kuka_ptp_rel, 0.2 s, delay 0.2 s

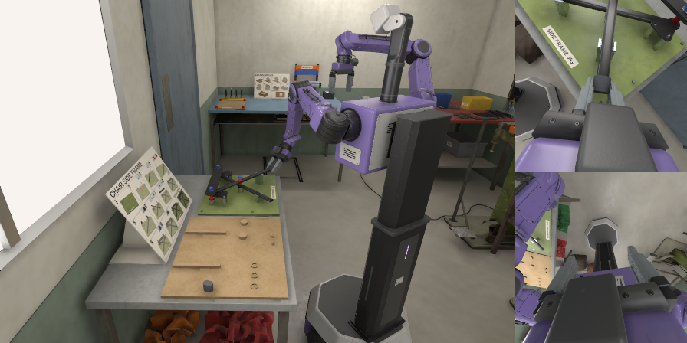R joints 151 24 72 99 2 -114 105, 356 -39 464, 0 0 -100, 0 -100 0, 94. L joints 112 -9 14 81 104 86 -48, 482 249 63, -21 70 -68, 96 28 0, 29. Torso joints 778. Base. Camera -743 992 702, 80 -43 -41, -47 -88 1

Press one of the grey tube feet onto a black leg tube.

R: PTP_REL {A1 -0.03, A2 -0.19, A3 0.01, A4 -0.14, A5 0.03, A6 -0.01, A7 0.02}
L: PTP_REL {A1 0.25, A2 0.60, A3 -0.21, A4 0.72, A5 -0.25, A6 -0.61, A7 0.30}
L: GRIP(0.2)
